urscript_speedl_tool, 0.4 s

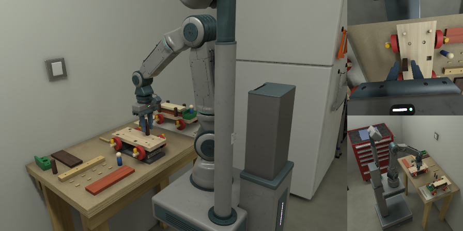R -140 460 1097, 0 100 -1, -65 0 -76, 32. Base. Camera 575, -2 35 94, 100 5 0

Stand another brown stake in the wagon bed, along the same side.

speedl(in_tool([-0.028, -0.018, -0.083, 0.00, -0.01, 0.11]), a=5)
rq_move(181)
set_base([0.000, 0.000, 0.000])
